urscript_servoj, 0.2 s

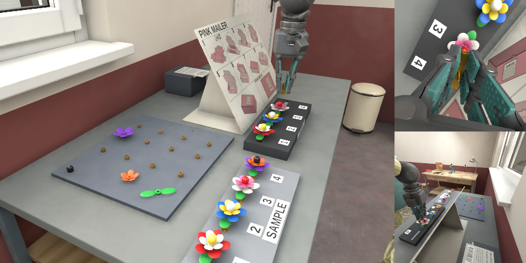R joints 168 50 10 138 -64 -58 -40, 478 -319 112, 0 1 -100, 100 -2 0, 12. Torso joints 525. Base. Camera 594 529 404, 13 -87 -48, -99 -16 1
servoj([2.9276, 0.8710, 0.1831, 2.4068, -1.1217, -1.0178, -0.6959])
rq_move(229)
set_torso([0.525])
set_base([0.000, 0.000, 0.0000])

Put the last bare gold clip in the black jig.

servoj([2.9562, 0.8984, 0.1504, 2.4053, -1.1368, -1.0477, -0.6628])
rq_move(235)
set_torso([0.523])
set_base([0.000, 0.000, -0.0003])
